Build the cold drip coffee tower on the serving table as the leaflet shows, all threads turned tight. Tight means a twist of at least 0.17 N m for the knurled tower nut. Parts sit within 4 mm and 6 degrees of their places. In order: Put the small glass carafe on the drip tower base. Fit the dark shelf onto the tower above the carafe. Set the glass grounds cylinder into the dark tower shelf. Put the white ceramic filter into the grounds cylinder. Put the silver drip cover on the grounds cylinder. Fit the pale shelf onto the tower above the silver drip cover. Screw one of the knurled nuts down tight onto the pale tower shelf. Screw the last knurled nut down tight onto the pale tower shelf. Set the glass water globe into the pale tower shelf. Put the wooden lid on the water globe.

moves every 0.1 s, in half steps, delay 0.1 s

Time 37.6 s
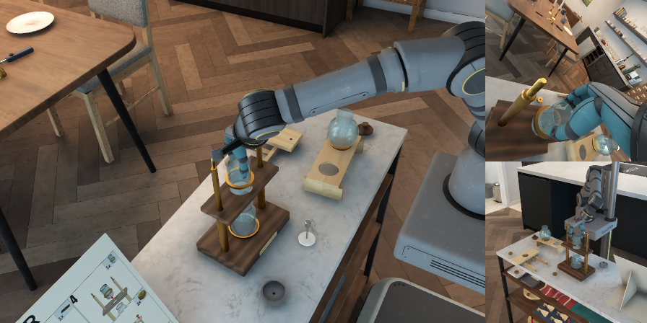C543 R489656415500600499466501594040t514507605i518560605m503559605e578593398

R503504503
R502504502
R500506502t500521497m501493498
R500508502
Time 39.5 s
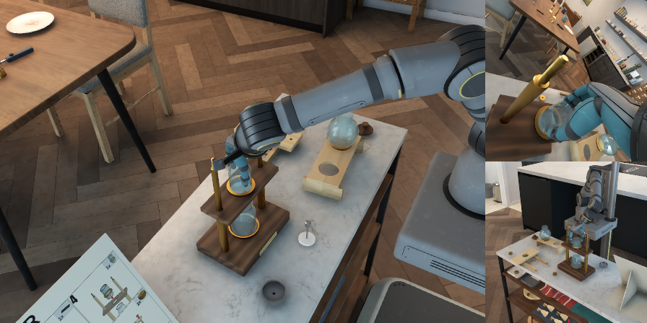C543 R489661415500600499466501594043t513505605i518561605m504560605e577594398

R502462502t500498500i500502500m500503500
R511436495t500495500i500508500m500507500
R525422484500502500500t500491500i500514500m500516500
R554438466500512500500t500494500
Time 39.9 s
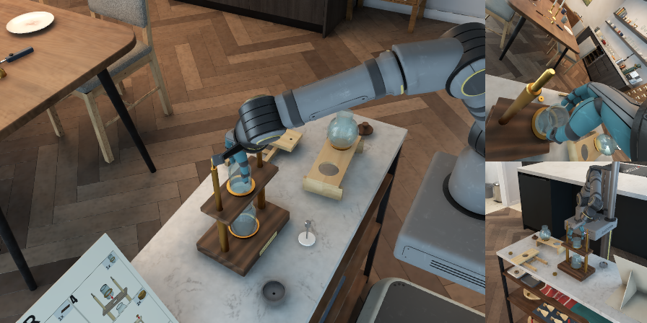C543 R490655414500600499466501594051t513502605i518566605m504565605e579592399

R584474453500522500500t500499500i500508500
R605534454500538500500t500504500
R615584466502548500500e538486479
R613624485502556498500t499502500
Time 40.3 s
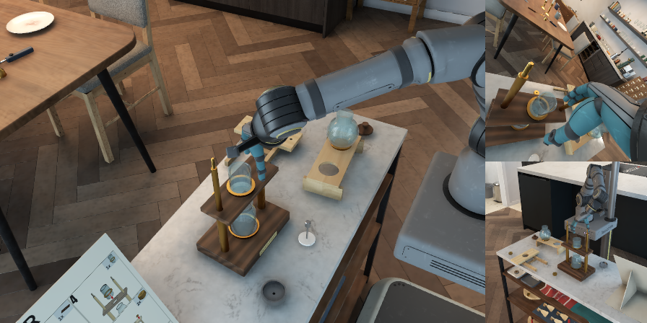C543 R502652407499600499478500597065t513500605i518577606m504577605e587587398

R606642499502556498500
R598646507500550498500m499500500
R588638509500540498500
R570610509500528500500
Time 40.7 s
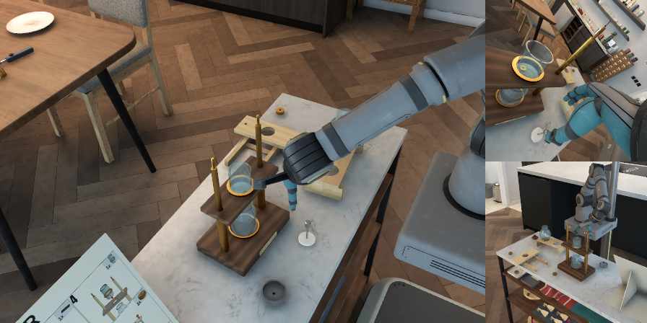C543 R517671406500600500503500600064t513501605i518577606m504577605e587588394

R551578507
R528544506
hold
R505508503
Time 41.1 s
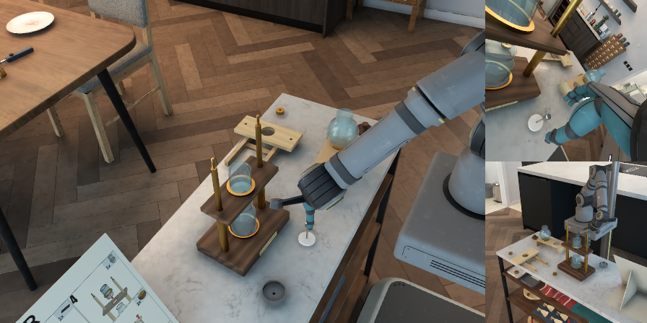C543 R526686407500600501515500599064t513501605i518577606m503577605e585590391

hold
R500500502
hold
Ri499501500m500499500
Rt500498500i498504500m500489497
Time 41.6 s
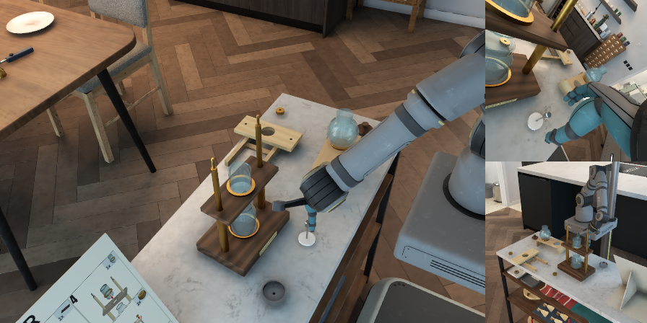C543 R527687407500600500515500599064t513501605i518577606m503577605e585590391

Rt500493500i497508500m501470485
Rt500490499i496510499m502464469
Rt500491498i496508498m502472462
hold
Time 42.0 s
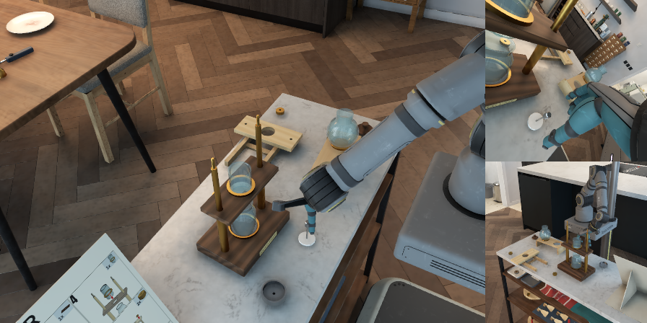C543 R527687407500600500515500599060t512493604i515587605m504544584e585590391

Ri499502499
Rm500499495
hold
hold
hold
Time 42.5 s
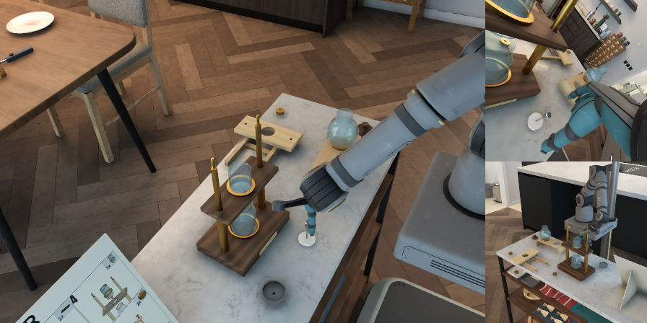C543 R527687407500600500515500599061t512490603i513589604m505537562e585590391

hold
R497506505t500507502i500493502
R495516505t500514502i500487502
R492532508t500517501i500484501
R490542508i500488500
R492544508t500510500i500490500
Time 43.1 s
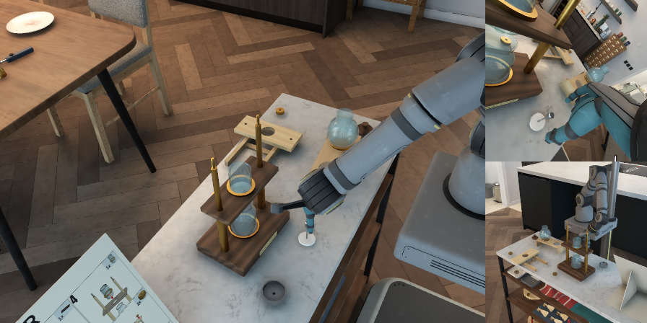C543 R525690408500600500516500599037t512505605i513573605m505537562e583592390

R495536505t500511500i500488500
R499524504t500507500i500488500
Rt500509500i500495500
Rt500503500i500496500
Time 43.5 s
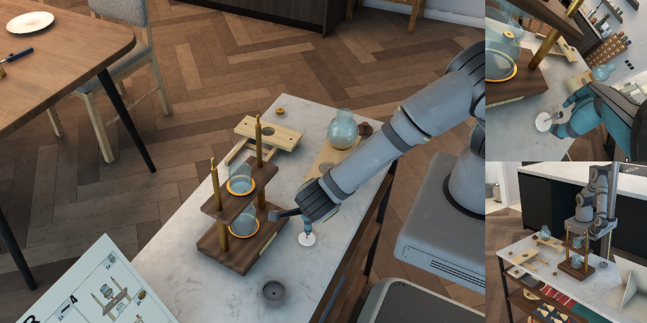C543 R525695408500600500516500599022t512515605i513561605m505537562e580595389

Rt500503500
Rt500499500
Rt501506499i501492499m500500499
Rt500504500i500495500m500500501
R500500502t500505500i500495500m500500501
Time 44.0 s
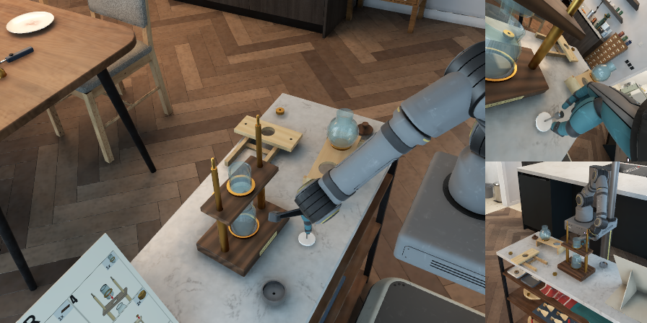C543 R525695409500600500515500599016t513519604i513557605m505537562e580595389

Rt500504500i500496500
Rt500504500i500495500
Rt500504500i500495500m500500499
Rt500504500i500495500
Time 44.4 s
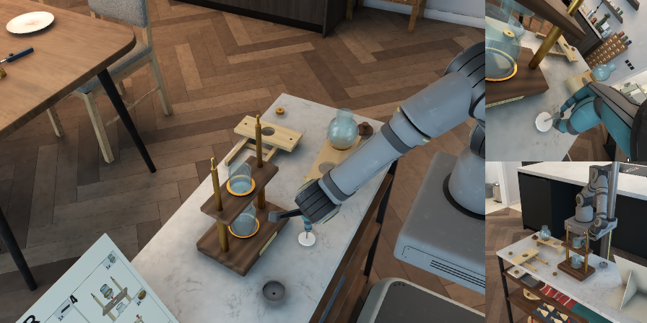C543 R525696409500600500515500599009t513523604i513552605m505537563e580595389

Rt500504500i501495500
Rt500504500i501494500
Rt500502499i500497499
Rt500506498i501493497m500500499
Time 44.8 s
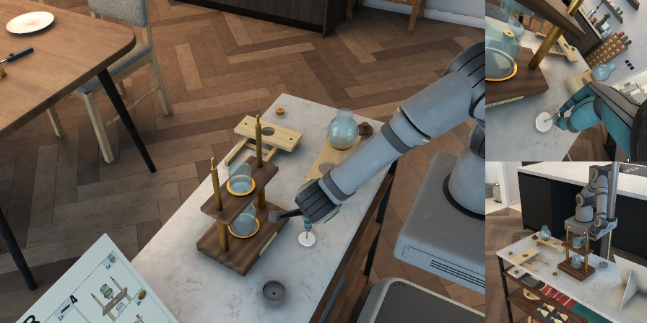C543 R525695409500600500515500599004t513526605i514548606m505537562e580595389

Rt501510497i502490495m500500497
Rt501511497i502490496
Rt501512497m500500497
Rm500500497
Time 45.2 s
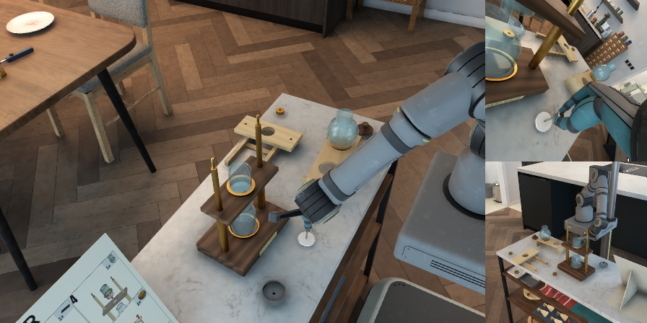C543 R525696408500600500515500599003t513526604i514547605m505537560e580595389

Rt501511497i501490496
Ri501489496m500500497
R500498502
R500486502
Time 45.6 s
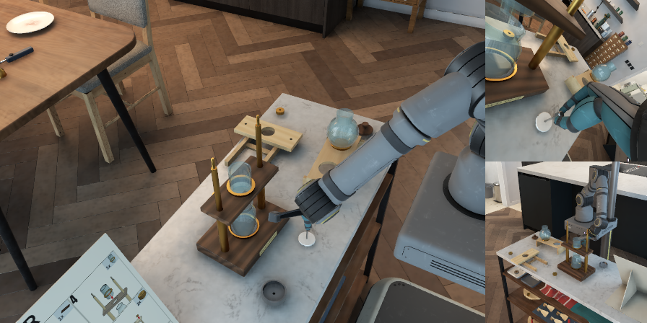C543 R525696409500600500515500599003t513527604i513547605m505537556e580595389

R498468502498498498500m500500498
R493436504498490498500
R487406505500482498500
R477382505500470500500m500501498
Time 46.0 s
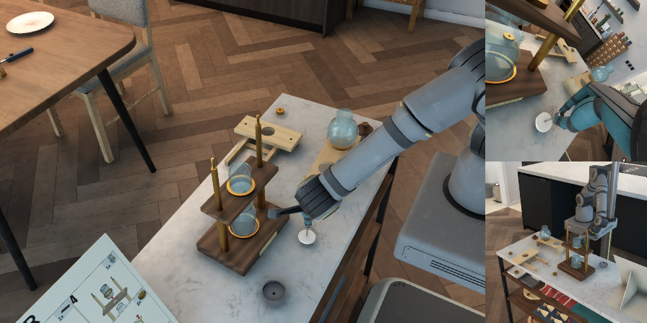C543 R525692408500600500514500599003t513527604i513547605m505537555e582593390

R468368505500462500500
R461364507500454500500
R455362508500450500500
R449364511500446500500
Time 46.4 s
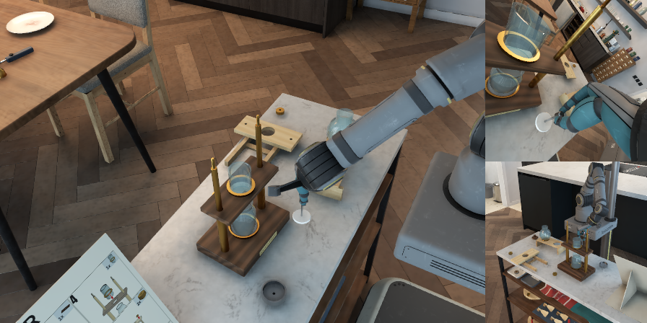C543 R519670409501600499493501600003t513527604i513547605m505538553e592585399

R445364512500444500500
R439368513500442502500
R433372513500442502500
R419386516500444502500
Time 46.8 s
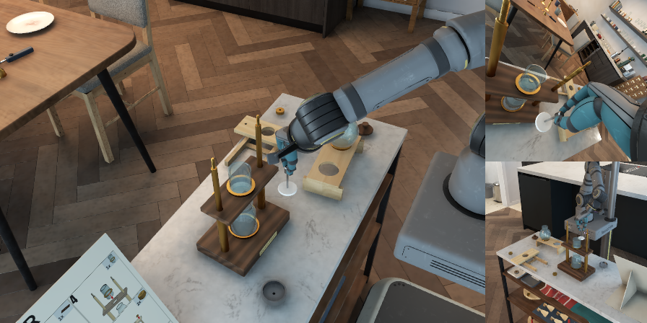C543 R512652410501600499467501594003t513527604i513547605m505538553e596582403

R407408516500446500500
R400448518500454500500
R402486520500464500500
R425518514500478502500
